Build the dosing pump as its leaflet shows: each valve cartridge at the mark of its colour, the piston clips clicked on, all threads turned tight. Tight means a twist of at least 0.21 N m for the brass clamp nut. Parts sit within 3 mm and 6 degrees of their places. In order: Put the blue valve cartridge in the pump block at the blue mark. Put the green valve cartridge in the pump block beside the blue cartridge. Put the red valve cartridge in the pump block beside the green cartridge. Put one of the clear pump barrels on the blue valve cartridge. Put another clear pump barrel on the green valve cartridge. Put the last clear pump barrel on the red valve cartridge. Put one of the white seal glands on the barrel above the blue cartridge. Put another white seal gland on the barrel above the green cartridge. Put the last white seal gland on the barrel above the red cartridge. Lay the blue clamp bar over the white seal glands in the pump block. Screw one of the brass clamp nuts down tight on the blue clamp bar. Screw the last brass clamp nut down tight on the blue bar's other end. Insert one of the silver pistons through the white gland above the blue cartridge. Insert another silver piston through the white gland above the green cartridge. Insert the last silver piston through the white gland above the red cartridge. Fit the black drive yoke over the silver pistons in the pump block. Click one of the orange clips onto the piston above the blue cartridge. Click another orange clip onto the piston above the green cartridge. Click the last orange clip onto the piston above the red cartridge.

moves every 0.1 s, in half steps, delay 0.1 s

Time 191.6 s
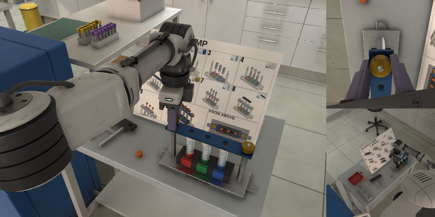C538 R504613381500600500546500589029e458550303

R499500502500614500500
R499500502501614498500e497480503
R499500502501600498510
R499500502500526500508
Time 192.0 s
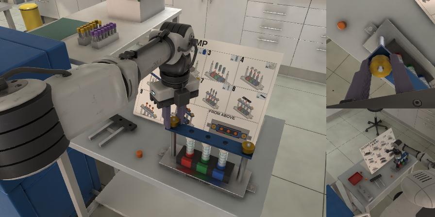C538 R504613381500600500593500537029e458547304

R499500502500442500500e501508498
R499500502500396500500
R499500502502384501500e503516497
R500500500501384503500
